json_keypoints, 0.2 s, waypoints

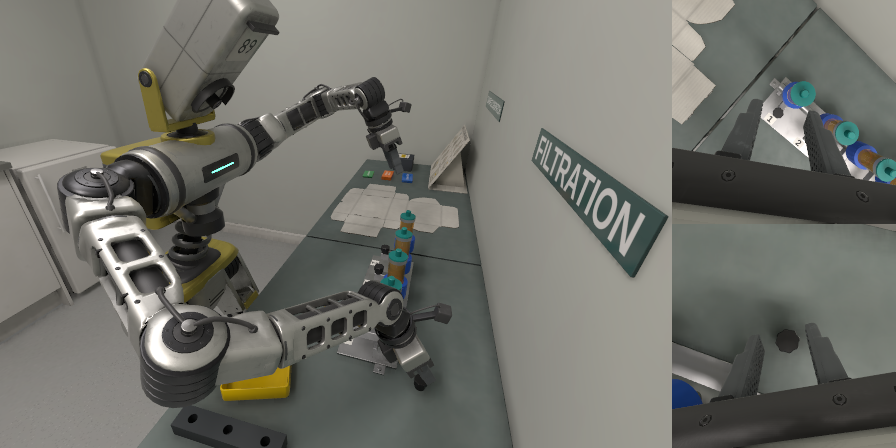R 570 -79 61, 43 26 -87, 51 -86 0, 41. L 426 334 329, 36 21 -91, 50 -86 0, 41. Base. Camera 534 -532 594, -27 84 -46, 95 31 1
{"right": {"points": [518.8, -109.4, 164.9, 554.7, -52.3, 61.0, 586.1, -105.0, 61.0]}, "left": {"points": [382.7, 308.9, 437.7, 441.8, 307.8, 328.8, 411.0, 360.7, 328.8]}, "base": [0.0, 0.0, 0.000]}

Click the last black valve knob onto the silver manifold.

{"right": {"points": [518.8, -109.3, 149.9, 554.7, -52.3, 46.0, 586.1, -105.0, 46.0]}, "left": {"points": [383.1, 308.9, 438.3, 441.8, 307.4, 329.2, 411.3, 360.5, 329.3]}}
